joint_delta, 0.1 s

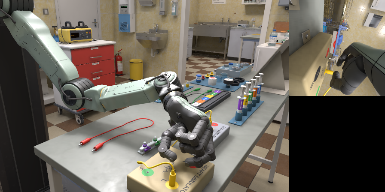R joints -20 35 73 -65 -67 -7, 812 35 78, 21 -89 -40, 98 18 12, 8, tips 22 37 128, 24 76 130, 8 52 89, -13 48 80. Torso joints 498. Base. Camera 1053 -318 375, -66 68 -33, 72 70 1

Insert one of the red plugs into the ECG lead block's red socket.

R500500499500501501501t500500500i500501500m500500500r500500500 T504 B500500500
